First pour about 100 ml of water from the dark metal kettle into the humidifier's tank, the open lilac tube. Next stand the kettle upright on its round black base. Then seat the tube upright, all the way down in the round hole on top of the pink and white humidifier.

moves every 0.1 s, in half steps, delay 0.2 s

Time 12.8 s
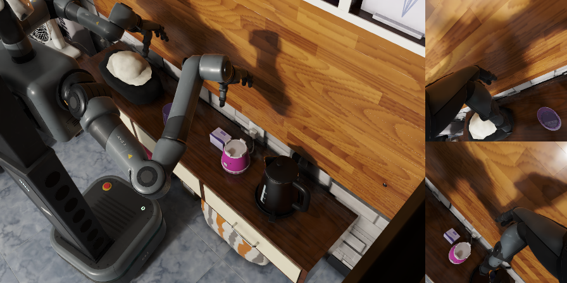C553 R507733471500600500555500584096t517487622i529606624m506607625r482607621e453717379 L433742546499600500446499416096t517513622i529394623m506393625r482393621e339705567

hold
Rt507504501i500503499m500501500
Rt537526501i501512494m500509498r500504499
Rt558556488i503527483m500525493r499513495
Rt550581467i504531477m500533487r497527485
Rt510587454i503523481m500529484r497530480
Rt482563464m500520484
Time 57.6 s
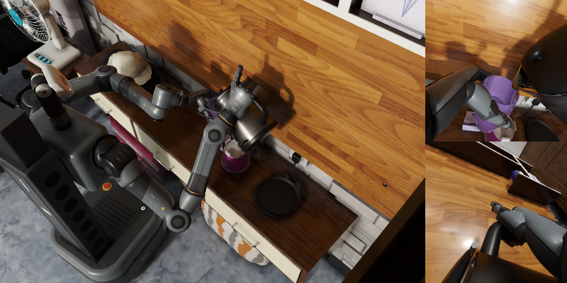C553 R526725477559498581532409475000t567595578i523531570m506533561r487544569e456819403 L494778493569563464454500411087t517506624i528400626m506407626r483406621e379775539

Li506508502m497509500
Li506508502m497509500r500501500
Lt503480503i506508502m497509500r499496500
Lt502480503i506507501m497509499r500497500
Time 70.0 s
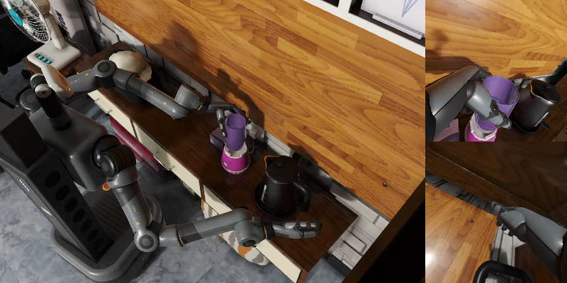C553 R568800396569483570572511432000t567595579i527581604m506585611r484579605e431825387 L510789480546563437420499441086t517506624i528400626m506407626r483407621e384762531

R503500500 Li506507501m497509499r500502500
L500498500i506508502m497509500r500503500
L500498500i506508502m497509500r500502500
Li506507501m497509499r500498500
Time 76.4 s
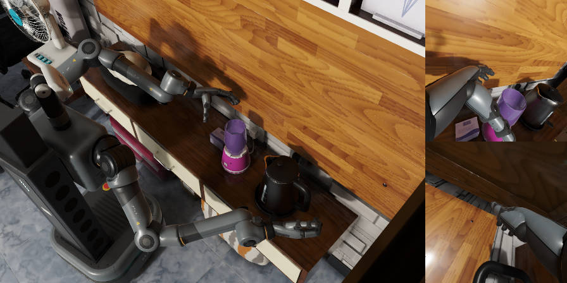C553 R569800396569483570572511432000t567595579i527581604m506585611r484579605e431824387 L496781495548561437420501440096t517529614i531380614m506379616r481379612e371746544

L493490507
L497496503
hold
hold
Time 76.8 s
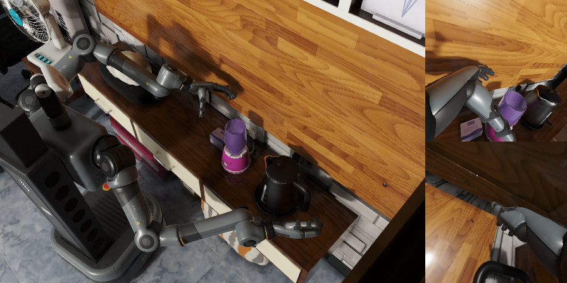C553 R569800396569483570572511432000t567595579i527581604m506585611r484579605e431824387 L494777497547562437420501440096t517529614i531380614m506379616r481379612e367742546

hold
hold
hold
hold
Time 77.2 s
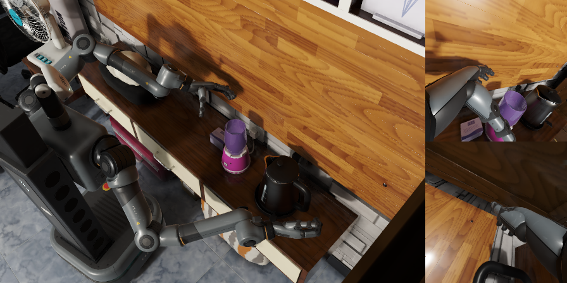C553 R569800396569483570572511432000t567595579i527581604m506585611r484579605e431824387 L494777497547562437420501440096t517529614i531380614m506379616r481379612e367741546

hold
hold
hold
hold
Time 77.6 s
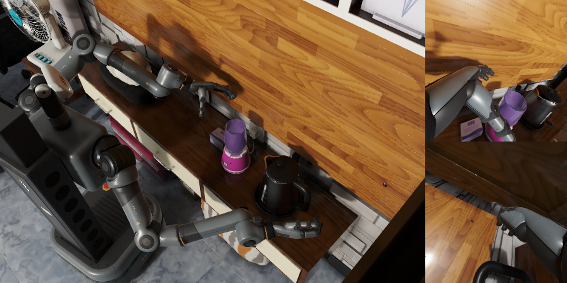C553 R569800395569483570572511432000t567595579i527581604m506585611r484579605e431824387 L494777497547562437420501440096t517529614i531380614m506379616r481379612e367741546

hold
hold
hold
hold
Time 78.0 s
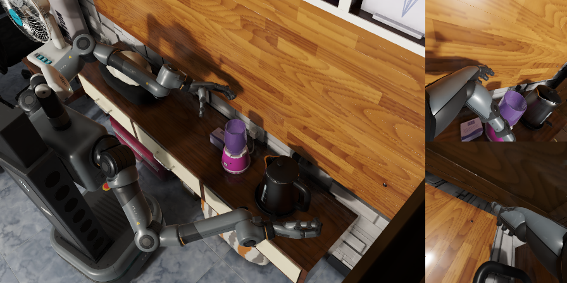C553 R569800395569483570572511432000t567595579i527581604m506585611r484579605e431824387 L494777497547562437420501440096t517529614i531380614m506379616r481379612e367741546

hold
hold
hold
hold
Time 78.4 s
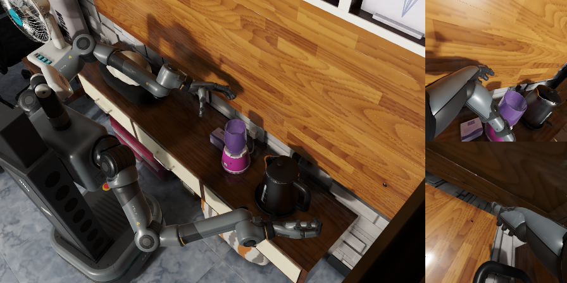C553 R569800395569483570572511432000t567595579i527581604m506585611r484579605e431824387 L494777497547562437420501440096t517529614i531380614m506379616r481379612e367741546

done
